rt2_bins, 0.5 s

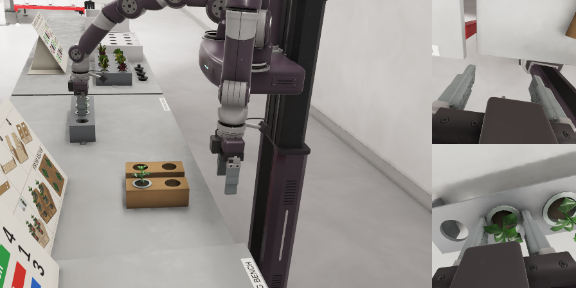R 549 -338 78, 0 0 -100, 1 -100 0, 54. L 151 427 169, 0 -1 -100, 0 -100 1, 87. Base. Camera 405 1424 704, -20 -90 -39, -98 19 7

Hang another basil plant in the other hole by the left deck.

0 128 128 148 128 128 128 116 128 128 128 128 128 128 20 128 128 128
